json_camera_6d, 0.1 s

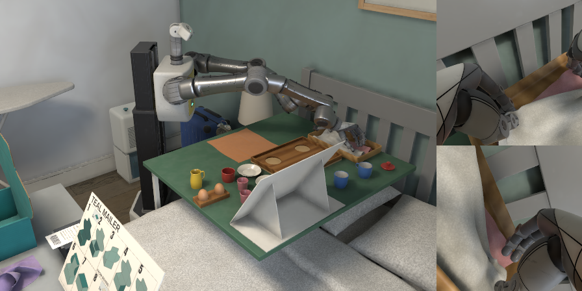R 638 4 1982, 47 88 9, 74 -46 49, 36, tips 14 25 134, 25 77 136, 7 77 136, -12 78 131. L 557 -76 2120, 25 96 14, -94 27 -21, 0, tips 19 -52 131, 22 -65 136, 6 -58 134, -11 -56 132. Base. Camera 978, -1 -88 -47
{"right": {"position": [0.638, 0.004, 1.982], "rotation": [-0.473, 0.163, 0.866, 0.742, -0.456, 0.491], "gripper": 0.036, "thumb": [0.014, 0.025, 0.134], "index": [0.025, 0.077, 0.136], "middle": [0.007, 0.077, 0.136], "ring": [-0.012, 0.078, 0.131]}, "left": {"position": [0.557, -0.076, 2.120], "rotation": [0.240, 0.083, -0.967, -0.939, 0.274, -0.209], "gripper": 0.000, "thumb": [0.019, -0.052, 0.131], "index": [0.022, -0.065, 0.136], "middle": [0.006, -0.058, 0.134], "ring": [-0.011, -0.056, 0.132]}, "base": [0.000, 0.000, 0.000]}

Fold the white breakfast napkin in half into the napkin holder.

{"right": {"position": [0.638, 0.006, 1.979], "rotation": [-0.469, 0.165, 0.867, 0.745, -0.453, 0.490], "gripper": 0.036, "thumb": [0.014, 0.025, 0.134], "index": [0.025, 0.077, 0.136], "middle": [0.007, 0.077, 0.136], "ring": [-0.011, 0.077, 0.132]}, "left": {"position": [0.557, -0.076, 2.120], "rotation": [0.240, 0.083, -0.967, -0.939, 0.275, -0.209], "gripper": 0.000, "thumb": [0.022, -0.080, 0.114], "index": [0.021, -0.040, 0.125], "middle": [0.006, -0.049, 0.129], "ring": [-0.011, -0.057, 0.132]}, "base": [0.000, 0.000, 0.000]}
